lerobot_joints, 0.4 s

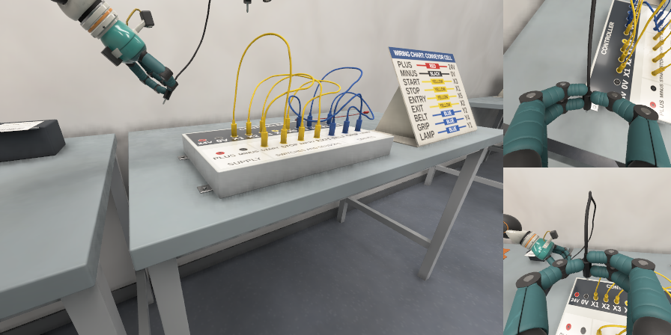R joints 95 58 -55 111 36 -40 146, 634 9 1122, 75 63 -20, 65 -76 -1, 5, tips 0 -13 130, 12 8 130, -12 11 131. L joints 101 65 -75 73 111 -47 67, 711 184 957, 45 -51 -73, -74 -68 1, 5, tips 0 13 130, 12 -8 130, -12 -11 131. Torso joints 416. Base. Head 0 23. Camera 192 0 983, 92 0 -39, 0 -100 0
{"right_j1.pos": 95.1, "right_j2.pos": 58.3, "right_j3.pos": -54.8, "right_j4.pos": 111.0, "right_j5.pos": 36.0, "right_j6.pos": -40.2, "right_j7.pos": 146.2, "right_grip.pos": 4, "right_thumb_x.pos": 0.0, "right_thumb_y.pos": -12.7, "right_thumb_z.pos": 130.0, "right_index_x.pos": 11.5, "right_index_y.pos": 7.7, "right_index_z.pos": 129.9, "right_middle_x.pos": -11.5, "right_middle_y.pos": 11.4, "right_middle_z.pos": 131.1, "left_j1.pos": 101.3, "left_j2.pos": 64.8, "left_j3.pos": -74.8, "left_j4.pos": 72.9, "left_j5.pos": 111.4, "left_j6.pos": -46.8, "left_j7.pos": 66.5, "left_grip.pos": 4, "left_thumb_x.pos": 0.0, "left_thumb_y.pos": 13.0, "left_thumb_z.pos": 130.0, "left_index_x.pos": 11.5, "left_index_y.pos": -7.6, "left_index_z.pos": 129.9, "left_middle_x.pos": -11.5, "left_middle_y.pos": -11.2, "left_middle_z.pos": 131.3, "t1.pos": 416.3, "forward.pos": 0.0, "left.pos": 0.0, "turn_left.pos": 0.0, "pan.pos": 0.0, "tilt.pos": 23.0}

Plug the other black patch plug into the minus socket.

{"right_j1.pos": 95.1, "right_j2.pos": 58.3, "right_j3.pos": -54.9, "right_j4.pos": 110.8, "right_j5.pos": 36.1, "right_j6.pos": -40.1, "right_j7.pos": 146.1, "right_grip.pos": 0, "right_thumb_x.pos": 0.0, "right_thumb_y.pos": 5.9, "right_thumb_z.pos": 116.0, "right_index_x.pos": 11.5, "right_index_y.pos": -5.9, "right_index_z.pos": 121.4, "right_middle_x.pos": -11.5, "right_middle_y.pos": -6.0, "right_middle_z.pos": 120.5, "left_j1.pos": 101.3, "left_j2.pos": 64.7, "left_j3.pos": -74.8, "left_j4.pos": 72.7, "left_j5.pos": 111.4, "left_j6.pos": -46.8, "left_j7.pos": 66.5, "left_grip.pos": 0, "left_thumb_x.pos": 0.0, "left_thumb_y.pos": -5.9, "left_thumb_z.pos": 115.7, "left_index_x.pos": 11.5, "left_index_y.pos": 6.2, "left_index_z.pos": 120.7, "left_middle_x.pos": -11.5, "left_middle_y.pos": 6.7, "left_middle_z.pos": 120.7, "t1.pos": 416.2, "forward.pos": -42.2, "left.pos": 54.9, "turn_left.pos": -6.1, "pan.pos": 0.0, "tilt.pos": 23.0}
